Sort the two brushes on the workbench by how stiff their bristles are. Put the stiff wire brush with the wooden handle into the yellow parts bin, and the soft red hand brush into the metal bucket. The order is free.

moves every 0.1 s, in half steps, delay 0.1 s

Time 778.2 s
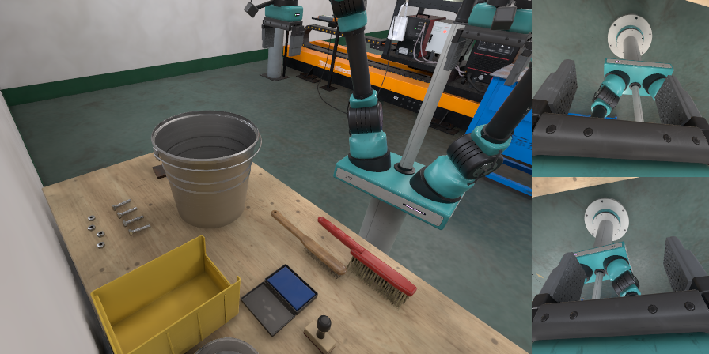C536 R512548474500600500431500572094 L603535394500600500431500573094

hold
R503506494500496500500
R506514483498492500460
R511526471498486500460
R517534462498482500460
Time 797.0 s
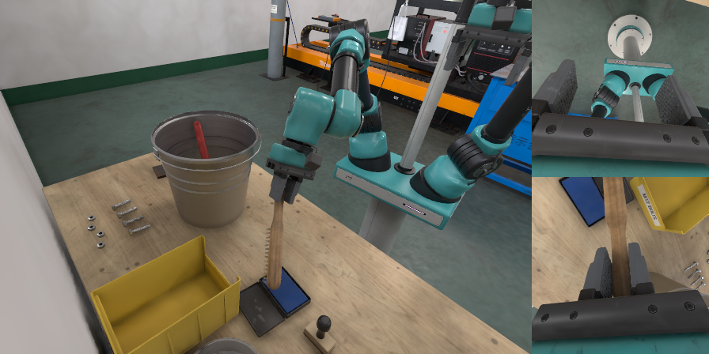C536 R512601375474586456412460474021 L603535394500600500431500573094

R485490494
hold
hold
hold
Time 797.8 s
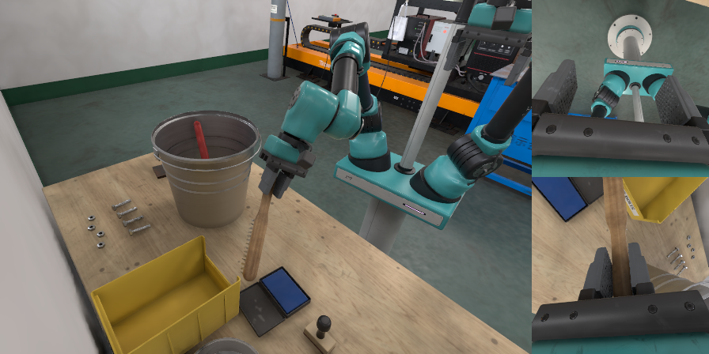C536 R507597376461585464415452478021 L603535394500600500431500573094

R470484517513510526500
R460486499508510531500
R455502471504508535500
R454520446502504536500
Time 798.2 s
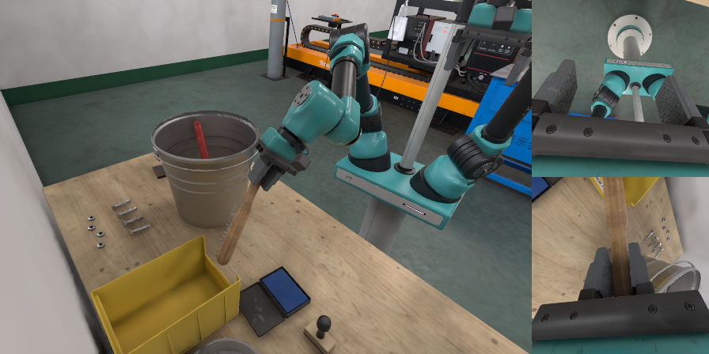C536 R500594379445579473423439479021 L603535394500600500431500573094

R454540430500500534500
R452554428499498530500
R453564434497494526500
R456564443495488522500
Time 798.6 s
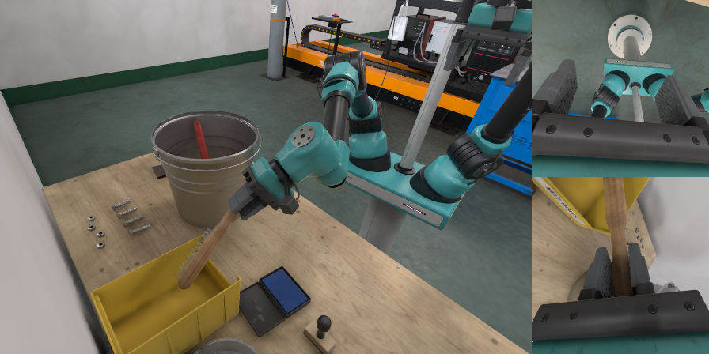C536 R489603363425561474442421480021 L603535394500600500431500573094

R457562453496486516500
R460558459495486511500
R462554465495486509500
R467548470497486510500
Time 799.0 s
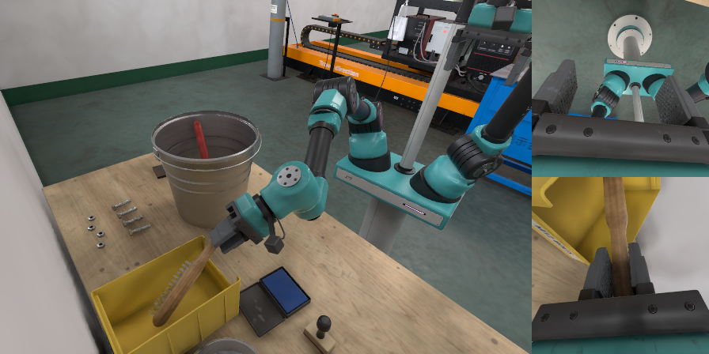C536 R480616353422552465454414477021 L603535394500600500431500573094

R473544475497486508500
R478540477495488505500
R482534480498490504500
R486528482498492504500
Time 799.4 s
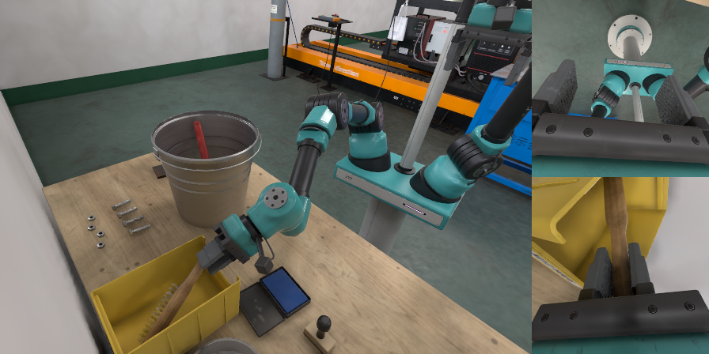C536 R475625348423547457460412475021 L603535394500600500431500573094

R489522489498494504500
R491516493
R496508496
hold
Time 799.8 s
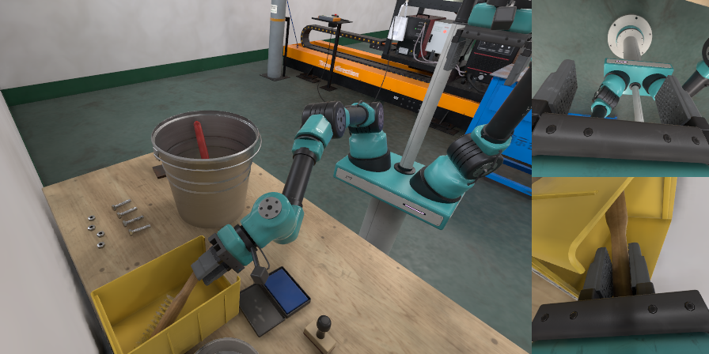C536 R472630345424545453463411475021 L603535394500600500431500573094

R500500500500498500500
hold
hold
R500500500500500500523
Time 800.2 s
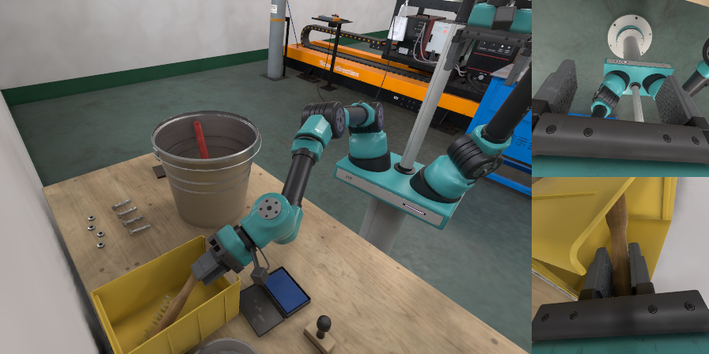C536 R472630345424545453463411474021 L603535394500600500431500573094

hold
R500500500
hold
R502498500
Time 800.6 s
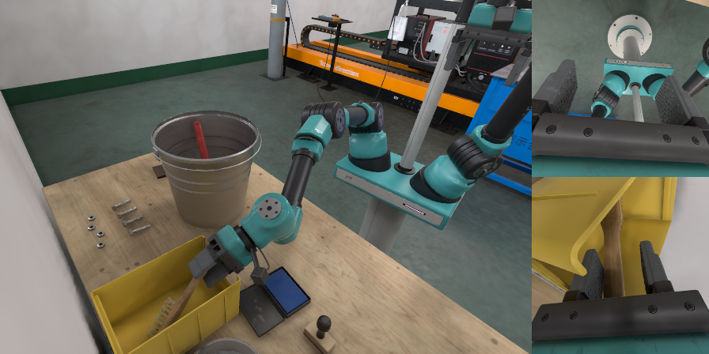C536 R472630345424545453463411474044 L603535394500600500431500573094

R508496501502502500500
R516490504502504500500
R525486507504504498500
R533482510504506498500
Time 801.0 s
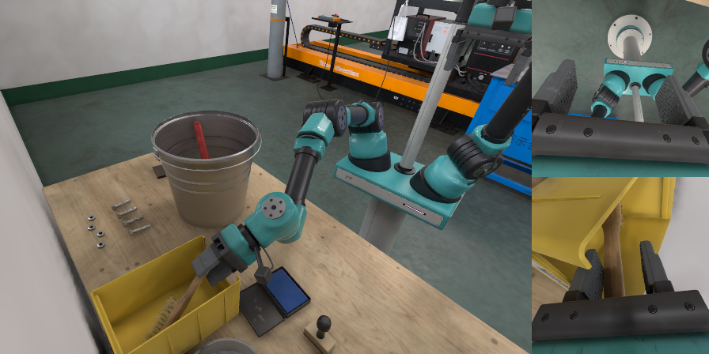C536 R475628346423545455463411474044 L603535394500600500431500573094

R541480515506508499500
R546472521506508499500
R547462530508510499500
R544452537510512499500
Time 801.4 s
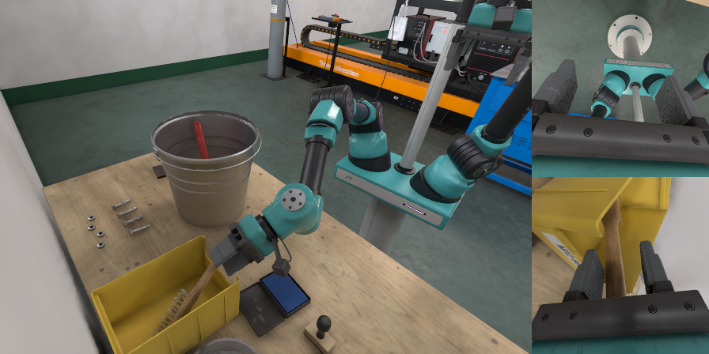C536 R484623350421548461461412472044 L603535394500600500431500573094

R535440542510512499500
R524430549510514503531
R514424554509514505500
R508424553510514503500
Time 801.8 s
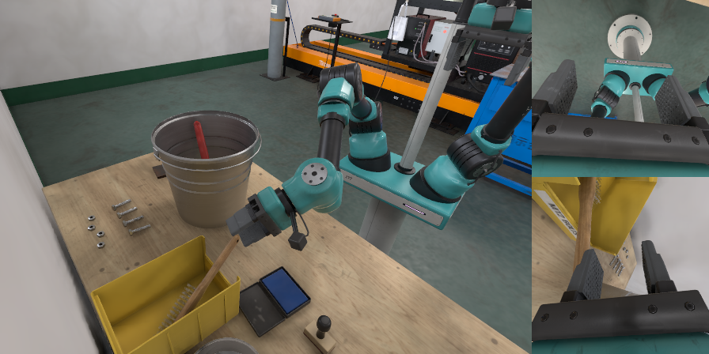C536 R491609360417549472459414470052 L603535394500600500431500573094

R505434547510512503500
R504446539508510503500
R500458530506508503500
R502470520504506502500
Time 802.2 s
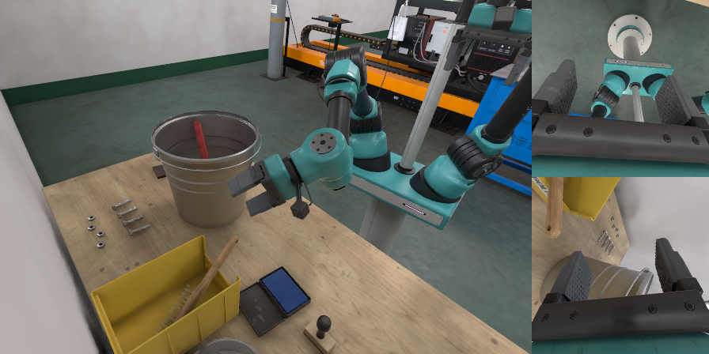C536 R492596369414548482459415468075 L603535394500600500431500573094

R501486510
hold
hold
hold
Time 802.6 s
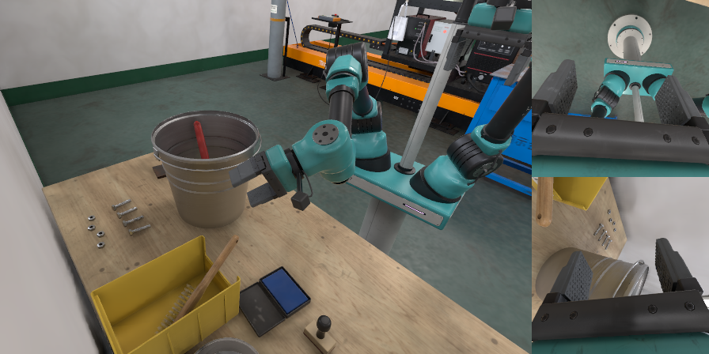C536 R492593371414548484459415468075 L603535394500600500431500573094

hold
hold
hold
hold
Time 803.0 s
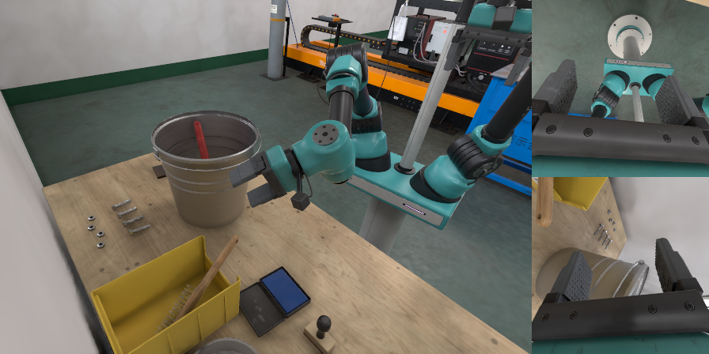C536 R492593371414548484459415468075 L603535394500600500431500573094

hold
hold
hold
hold
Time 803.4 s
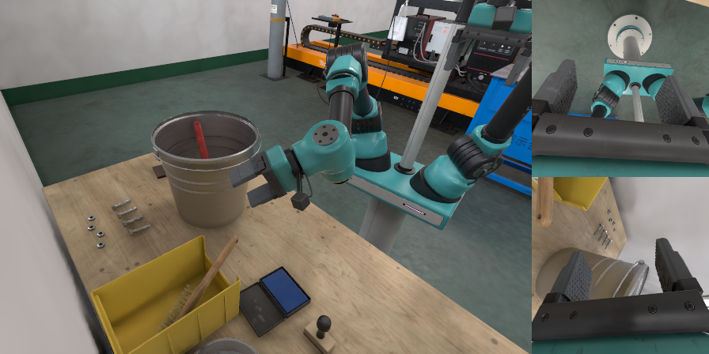C536 R492593371414548484459415468075 L603535394500600500431500573094

done
